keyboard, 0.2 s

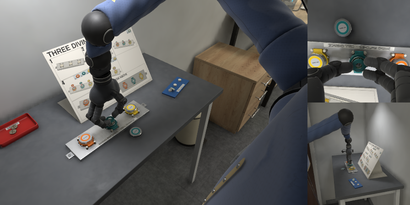R -166 579 579, 0 100 -1, -68 0 -73, 21, tips 0 -24 159, 15 20 161, -15 20 160. Base. Camera 1511, 0 65 76, 100 0 0

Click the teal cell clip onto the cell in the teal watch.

> a1 f6 w2 x15
